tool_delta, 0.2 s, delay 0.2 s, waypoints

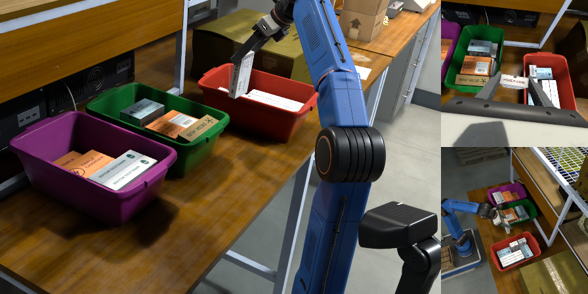R 114 534 1420, -50 81 31, 55 3 83, 71. Camera 832, 5 51 86, 100 -9 0

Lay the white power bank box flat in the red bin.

R476560481498500501495
